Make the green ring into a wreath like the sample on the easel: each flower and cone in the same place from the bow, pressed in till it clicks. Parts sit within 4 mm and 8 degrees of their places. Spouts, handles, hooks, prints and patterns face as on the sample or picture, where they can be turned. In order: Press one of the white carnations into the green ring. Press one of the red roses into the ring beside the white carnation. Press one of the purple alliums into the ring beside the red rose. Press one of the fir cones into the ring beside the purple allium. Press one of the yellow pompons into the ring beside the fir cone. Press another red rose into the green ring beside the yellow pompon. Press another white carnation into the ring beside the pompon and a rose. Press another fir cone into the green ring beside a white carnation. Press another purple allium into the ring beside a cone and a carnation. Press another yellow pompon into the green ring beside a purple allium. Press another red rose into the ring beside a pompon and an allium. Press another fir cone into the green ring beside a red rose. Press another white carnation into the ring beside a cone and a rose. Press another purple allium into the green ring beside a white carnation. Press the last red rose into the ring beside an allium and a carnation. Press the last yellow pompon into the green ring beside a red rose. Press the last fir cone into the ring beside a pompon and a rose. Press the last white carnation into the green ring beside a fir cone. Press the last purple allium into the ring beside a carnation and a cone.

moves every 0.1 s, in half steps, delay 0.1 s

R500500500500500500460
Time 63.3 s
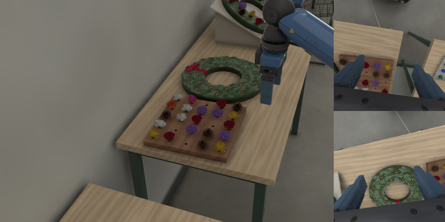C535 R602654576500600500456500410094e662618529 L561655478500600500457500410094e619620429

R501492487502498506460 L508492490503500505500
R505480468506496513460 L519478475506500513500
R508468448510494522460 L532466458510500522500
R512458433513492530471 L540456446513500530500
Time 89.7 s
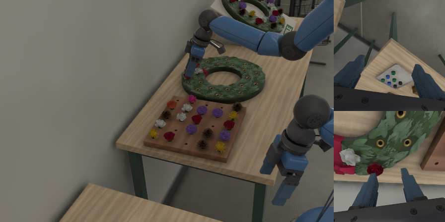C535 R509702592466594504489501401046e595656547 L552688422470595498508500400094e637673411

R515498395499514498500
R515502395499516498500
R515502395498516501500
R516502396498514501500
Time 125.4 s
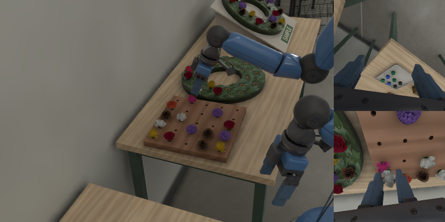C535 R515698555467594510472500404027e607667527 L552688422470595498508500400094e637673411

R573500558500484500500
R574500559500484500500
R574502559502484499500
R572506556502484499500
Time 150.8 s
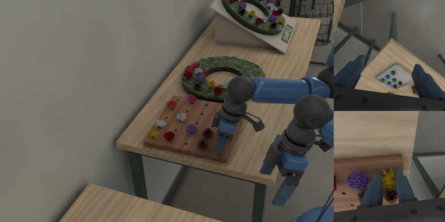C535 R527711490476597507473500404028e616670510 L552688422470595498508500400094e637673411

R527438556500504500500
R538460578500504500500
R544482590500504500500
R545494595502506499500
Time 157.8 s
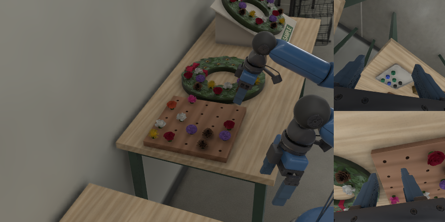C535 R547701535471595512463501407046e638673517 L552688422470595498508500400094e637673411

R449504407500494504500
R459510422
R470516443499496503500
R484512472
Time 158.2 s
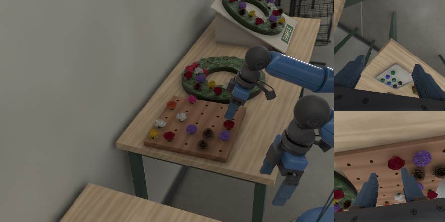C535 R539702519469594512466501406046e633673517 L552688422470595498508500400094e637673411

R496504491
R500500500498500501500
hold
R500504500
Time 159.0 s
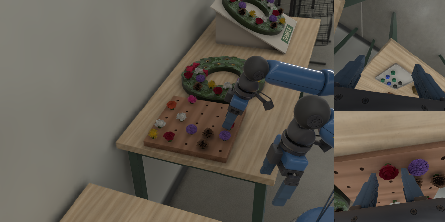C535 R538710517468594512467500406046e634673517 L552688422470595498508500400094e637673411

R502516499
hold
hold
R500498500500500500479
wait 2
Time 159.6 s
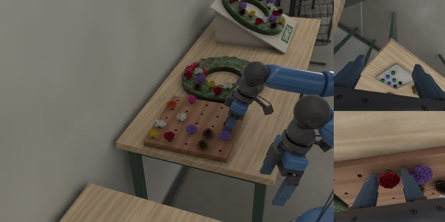C535 R538713516468594512467500406046e635673517 L552688422470595498508500400094e637673411

hold
R500500500
hold
R500496500
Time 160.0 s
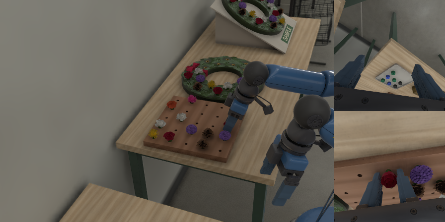C535 R538713516468594512467500406029e635673517 L552688422470595498508500400094e637673411

R501472502
R502446506
R512434533500502500500
R522438564500504500500
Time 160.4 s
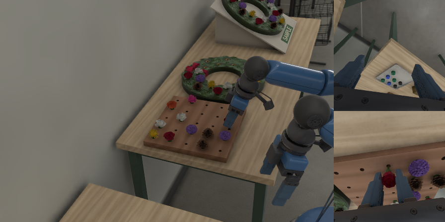C535 R538707517467594511467500406027e634673517 L552688422470595498508500400094e637673411

R532460586500506500500
R537484598500506500500
R538496602500506500500
R536500603502506499500
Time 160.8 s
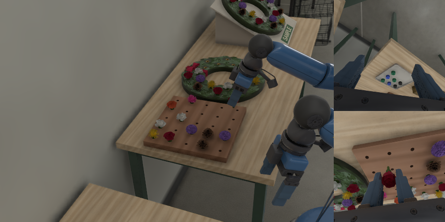C535 R544698534468594512463499407027e636673517 L552688422470595498508500400094e637673411

R537500605502506499500
R539500604502506499500
R539500604502506499500
R537500605500506500500
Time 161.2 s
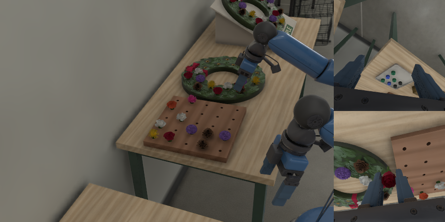C535 R553698557469594513459500409027e638673518 L552688422470595498508500400094e637673411

R537500605500508500500
R539502604502508499500
R539502604502506499500
R535504599502506499500
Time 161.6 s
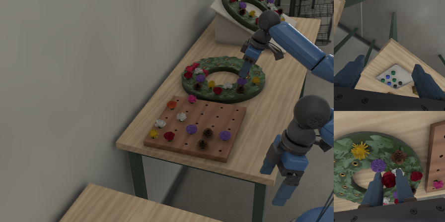C535 R561698580469594515455499411027e634673522 L552688422470595498508500400094e637673411

R528514580
R519520555503504501500
R511514528
hold
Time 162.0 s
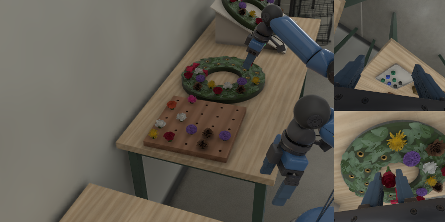C535 R567701597470594516452500412027e631672528 L552688422470595498508500400094e637673411

R500500500500500500500
hold
R500504500
R500522500
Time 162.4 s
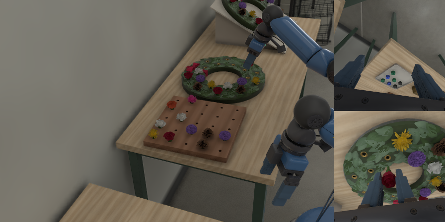C535 R568701598470594516452500412027e631672528 L552688422470595498508500400094e637673411

R499542498500500500490
R499544498500500500490
R499536498500500500490
R500524500
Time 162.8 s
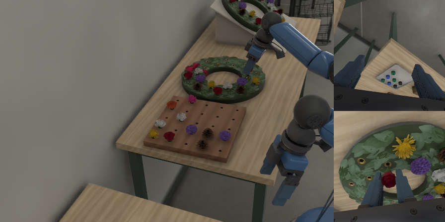C535 R568709598470594516452500412027e632673526 L552688422470595498508500400094e637673411

R502514499
R503508501500500500490
R500506500500500500490
R500506500
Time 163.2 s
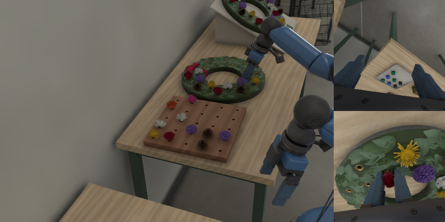C535 R568712598470594516452500412022e633673526 L552688422470595498508500400094e637673411

R500510500
R500514500
R500520500499500498490
R500526500
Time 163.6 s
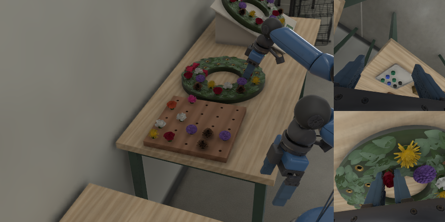C535 R568713598469594517452500412021e633673525 L552688422470595498508500400094e637673411

R500532500
hold
R500530500
R500516500
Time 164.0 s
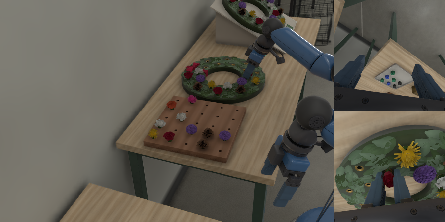C535 R568713598468593517452500412020e633673526 L552688421470595498508501400094e637673411

R500500500
R500498500
R500496500
hold
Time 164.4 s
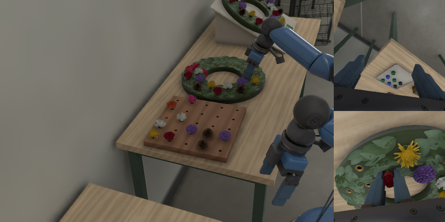C535 R568713598469594516452499412020e633673525 L551688422470595498508500400094e637673411

hold
R500502500
R500506500499500498513
R500508500
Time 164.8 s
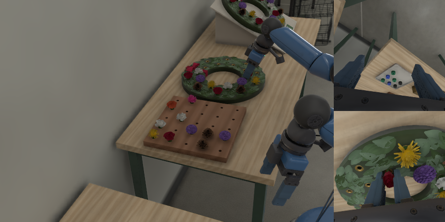C535 R568713598469594516452500412020e633673526 L552688422470595498508500400094e637673411

hold
hold
hold
hold
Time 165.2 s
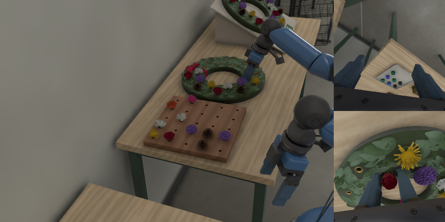C535 R568714598470594516452499412033e633673526 L552688422470595498508500400094e637673411

R500494500500500500513
R498472497
R495448489
R481442463500498500500
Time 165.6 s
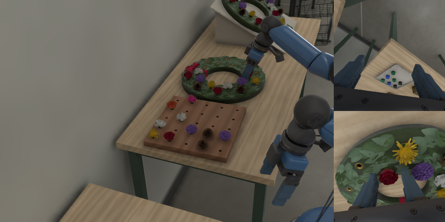C535 R567710598470594516452500412046e632673526 L552688422470595498508500400094e637673411

R463450431500494500500
R452470412500492500500
R448490405500494500500
R449500402500494500500
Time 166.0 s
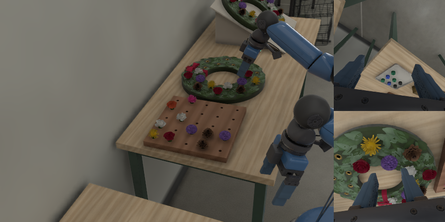C535 R559701582470594515455500411046e632673524 L552688422470595498508500400094e637673411

R447500403500492500500
R447500403498492501500
R449500402498492501500
R449500402498492501500
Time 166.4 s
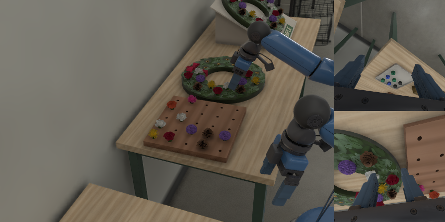C535 R547701561469594514460500408046e633673520 L552688422470595498508500400094e637673411

R447500403498492501500
R447500403498492501500
R447500403498492501500
R447500403500492500500
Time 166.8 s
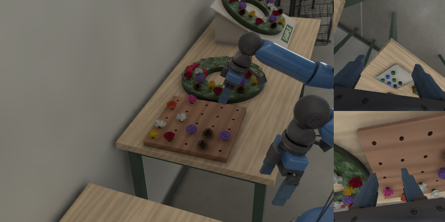C535 R536701539468594512465500406046e630673519 L552688422470595498508500400094e637673411

R447500403500492500500
R447500403498492501500
R450502408498492501500
R461508425
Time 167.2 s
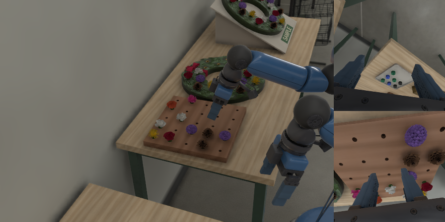C535 R524701518467594511471500404046e620671517 L552688422470595498508500400094e637673411

R472514446498496501500
R484510472
hold
hold
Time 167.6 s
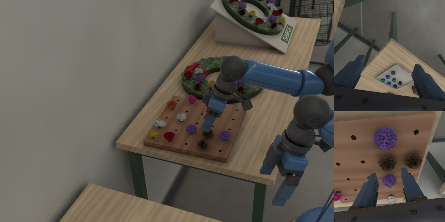C535 R519703508467594509473500404046e615670514 L552688422470595498508500400094e637673411

R501500502
R500504500
R500524500
R501546502
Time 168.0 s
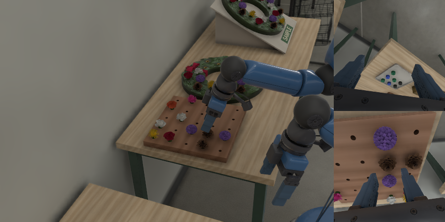C535 R519704508466594509473500404046e615670514 L552688422470595498508500400094e637673411

R501546502
R500532500
R500516500
hold
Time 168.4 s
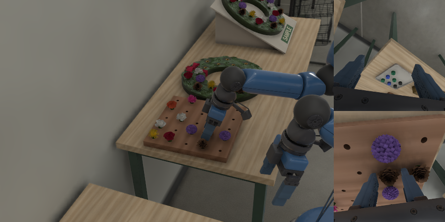C535 R519713509467594509473500404046e617670514 L552688422470595498508500400094e637673411

hold
R500500500500500500479
hold
R500498500
hold
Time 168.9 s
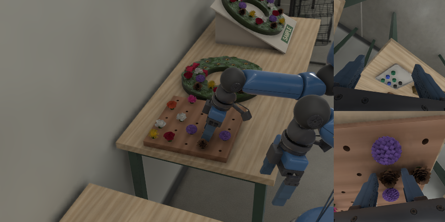C535 R519713509467594509473500404037e617671514 L552688422470595498508500400094e637673411

hold
hold
R500496500
R500474500
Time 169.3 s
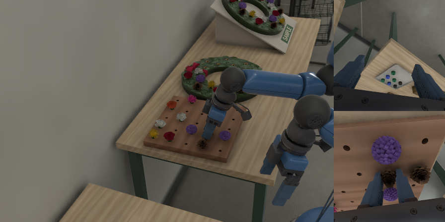C535 R519713509467594509473500404027e617671514 L552688422470595498508500400094e637673411

R503448505
R516436525500498500500
R533440550
R544460572501496497500
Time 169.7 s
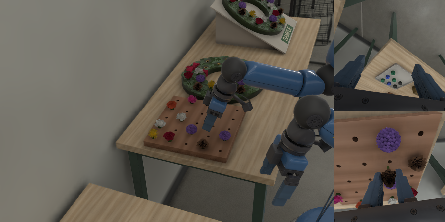C535 R520704511466594509474500404027e616670514 L552688422470595498508500400094e637673411

R549480583
R552494588500496500500
R554498587500496500500
R554500587500496500500
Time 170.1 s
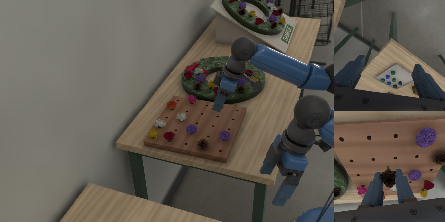C535 R531698528467594508476500403027e624672518 L552688422470595498508500400094e637673411

R554500587502496499500
R552500588502496499500
R552500588
R552500588500496500500
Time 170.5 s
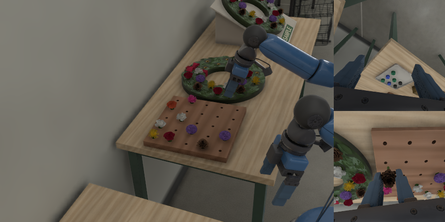C535 R543698547467594506480499402027e632673519 L552688422470595498508500400094e637673411

R554500587
R554500587502496499500
R552500588502496499500
R552500588502496499500
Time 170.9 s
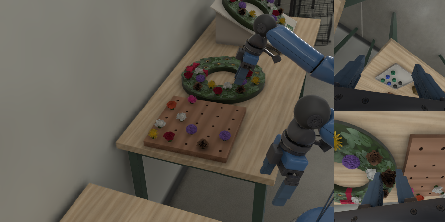C535 R554698566466594505483499401027e634673520 L552688422470595498508500400094e637673411

R552500588502496499500
R552500588
R552500588500498500500
R554502587500496500500
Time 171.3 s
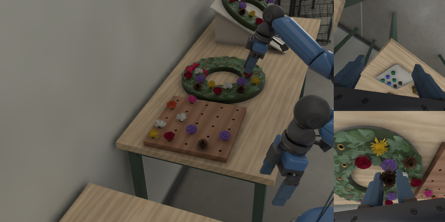C535 R566698586466594504486500401027e632673525 L552688422470595498508500400094e637673411

R552506583502496499500
R540514565502496499500
R528518546
R512514523
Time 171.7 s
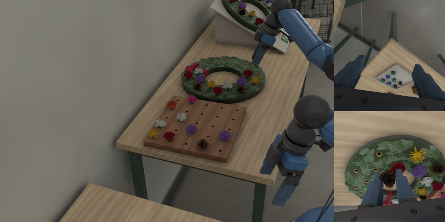C535 R577700603466594503489499401027e630671534 L552688422470595498508500400094e637673411

R503504505
hold
hold
R500522500
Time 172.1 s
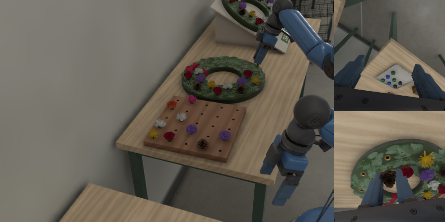C535 R578701606466594503489500401027e630671535 L552688422470595498508500400094e637673411

R500544500500500500490
R500544500500500500490
R498534501500500500490
R500524500
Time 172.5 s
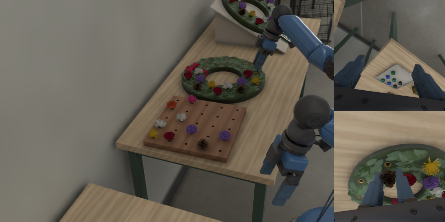C535 R578708606466594503489500401027e631671534 L552688422470595498508500400094e637673411

R502516499
R500510500502500499490
R500506500
R500506500
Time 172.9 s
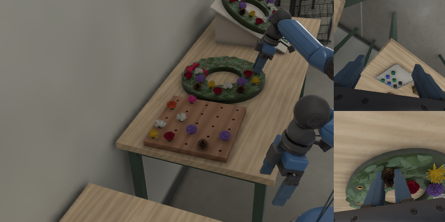C535 R578713606466594504489500401021e631672533 L552688422470595498508500400094e637673411

R500508500
R500514500
R500520500498500501490
R500524500
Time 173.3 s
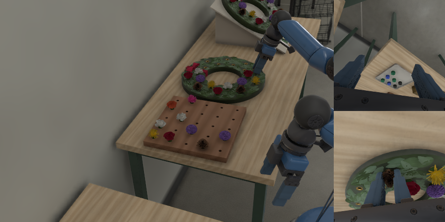C535 R578713606466594504489500401021e632672533 L552688422470595498508500400094e637673411

R500528500
R500530500
R500528500
R500514500
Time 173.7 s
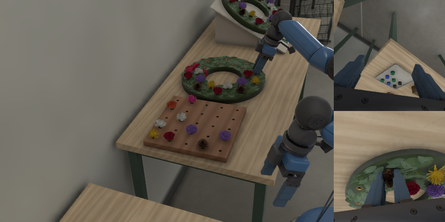C535 R578713606465594504489500401020e632671533 L552688421470595498508501400094e637673411

R500498500
R500494500
hold
hold
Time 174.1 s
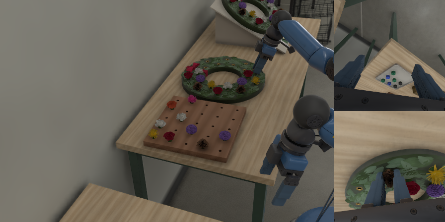C535 R578713606466594503489499401020e632672533 L551688423470595498508500400094e637673411

hold
R500500500
R500506500502500499514
R500508500
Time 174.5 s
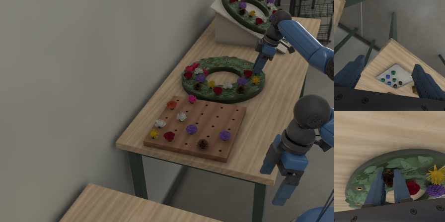C535 R578713606466594504489500401020e632672533 L552688422470595498508500400094e637673411

hold
hold
hold
hold
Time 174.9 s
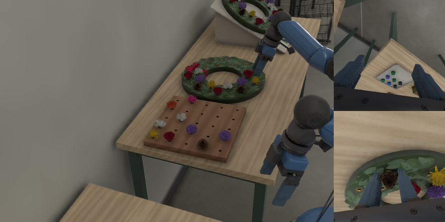C535 R578714606466594504489500401034e632672533 L552688422470595498508500400094e637673411

R502496499500500500512
R499474498
R492450495
R471442474500502500500
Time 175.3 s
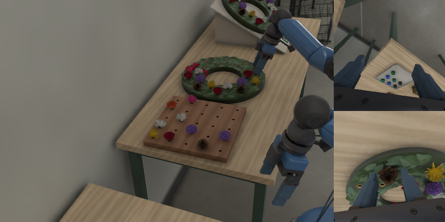C535 R578710606466594504489500401046e632672533 L552688422470595498508500400094e637673411

R448448450500504500500
R431468435500504500500
R424488430500504500500
R421498430498504501500
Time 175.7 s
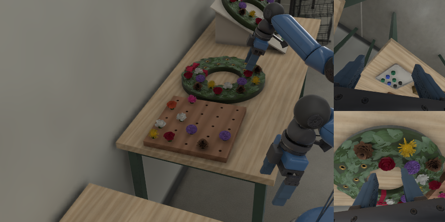C535 R566701595466594505487501401046e630672531 L552688422470595498508500400094e637673411

R421498430498504501500
R423498429498506501500
R423498429
R423500429500504500500
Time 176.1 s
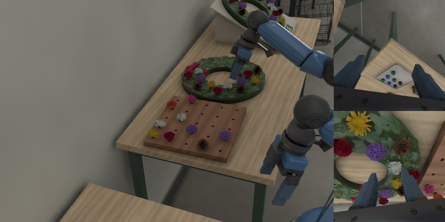C535 R549701579467594506482500402046e627672528 L552688422470595498508500400094e637673411

R421500430500504500500
R421500430498504501500
R423500429498506501500
R423500429
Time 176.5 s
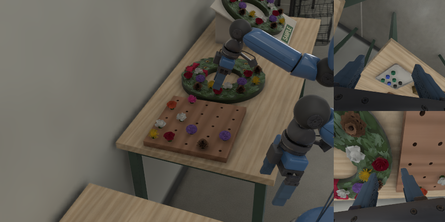C535 R531701563467594507479500402046e620671527 L552688422470595498508500400094e637673411

R423498429501504502500
R423498429501504502500
R423498429498504501500
R423500429498504501500
